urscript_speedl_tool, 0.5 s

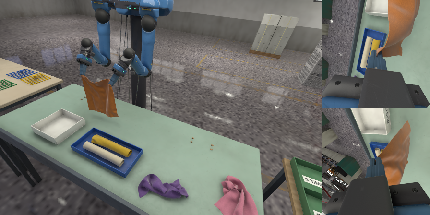R -520 490 1035, -4 76 -65, 41 61 68, 2. L -288 492 926, -48 76 -45, 26 61 75, 2. Base. Camera 824, 5 58 81, 100 -8 0

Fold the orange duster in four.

speedl(in_tool([0.000, 0.000, 0.000, 0.00, 0.00, 0.00]), a=5) # right
rq_move(253) # right
speedl(in_tool([0.000, 0.000, 0.000, 0.00, 0.00, 0.00]), a=5) # left
rq_move(251) # left
set_base([0.000, 0.000, 0.000])
